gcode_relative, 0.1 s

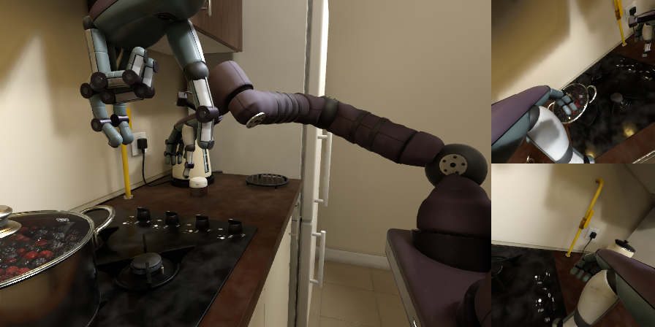R 703 -53 161, 26 10 -96, 80 -58 15, 83, tips 15 -7 139, 21 91 140, 4 91 141, -13 92 136, -27 94 120. L 507 300 283, 0 0 -100, -100 0 0, 85, tips 16 8 140, 24 -92 141, 6 -92 141, -9 -33 70, -22 -32 62. Camera 336 550 314, 29 -93 -21, -95 -30 0

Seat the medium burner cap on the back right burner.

T1 G91 G1 X-13.2 Y-14.5 Z4.5 A-2.1 B0.7 C1.5 S83.9
T2 G91 G1 X0.0 Y0.0 Z0.0 A0.0 B0.0 C0.0 S85.1
